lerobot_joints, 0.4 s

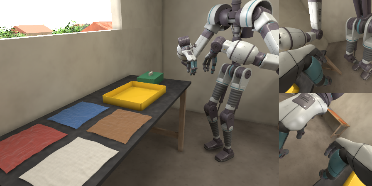R joints 33 14 -37 116 50 -92 -22, 492 91 184, 0 -1 -100, 19 98 -1, 60, tips 21 18 153, 30 98 154, 6 98 154. L joints 23 51 -33 136 80 -81 -42, 335 122 183, 0 0 -100, 19 98 0, 60, tips 21 -18 154, 30 -98 155, 6 -98 155. Torso joints 569. Base. Camera 1392 1344 565, -32 -88 -35, -93 36 -3
{"right_j1.pos": 33.4, "right_j2.pos": 14.0, "right_j3.pos": -37.1, "right_j4.pos": 115.6, "right_j5.pos": 49.5, "right_j6.pos": -92.3, "right_j7.pos": -22.3, "right_grip.pos": 51, "right_thumb_x.pos": 21.4, "right_thumb_y.pos": 17.5, "right_thumb_z.pos": 153.0, "right_index_x.pos": 29.6, "right_index_y.pos": 98.5, "right_index_z.pos": 154.3, "right_middle_x.pos": 5.9, "right_middle_y.pos": 98.4, "right_middle_z.pos": 153.9, "left_j1.pos": 22.6, "left_j2.pos": 51.0, "left_j3.pos": -32.5, "left_j4.pos": 135.6, "left_j5.pos": 80.4, "left_j6.pos": -80.7, "left_j7.pos": -42.2, "left_grip.pos": 50, "left_thumb_x.pos": 20.9, "left_thumb_y.pos": -17.8, "left_thumb_z.pos": 153.5, "left_index_x.pos": 29.5, "left_index_y.pos": -98.0, "left_index_z.pos": 154.9, "left_middle_x.pos": 6.0, "left_middle_y.pos": -98.4, "left_middle_z.pos": 154.7, "t1.pos": 569.4, "forward.pos": 0.0, "left.pos": 0.0, "turn_left.pos": 0.0}

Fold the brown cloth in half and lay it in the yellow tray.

{"right_j1.pos": 33.4, "right_j2.pos": 14.0, "right_j3.pos": -37.1, "right_j4.pos": 115.7, "right_j5.pos": 49.5, "right_j6.pos": -92.3, "right_j7.pos": -22.3, "right_grip.pos": 51, "right_thumb_x.pos": 21.5, "right_thumb_y.pos": 17.4, "right_thumb_z.pos": 153.0, "right_index_x.pos": 29.5, "right_index_y.pos": 98.9, "right_index_z.pos": 154.1, "right_middle_x.pos": 5.9, "right_middle_y.pos": 98.9, "right_middle_z.pos": 153.7, "left_j1.pos": 22.6, "left_j2.pos": 51.0, "left_j3.pos": -32.6, "left_j4.pos": 135.6, "left_j5.pos": 80.4, "left_j6.pos": -80.7, "left_j7.pos": -42.1, "left_grip.pos": 51, "left_thumb_x.pos": 21.0, "left_thumb_y.pos": -17.5, "left_thumb_z.pos": 153.5, "left_index_x.pos": 29.4, "left_index_y.pos": -98.5, "left_index_z.pos": 155.1, "left_middle_x.pos": 6.0, "left_middle_y.pos": -98.4, "left_middle_z.pos": 154.7, "t1.pos": 569.4, "forward.pos": 3.1, "left.pos": 26.6, "turn_left.pos": -1.9}
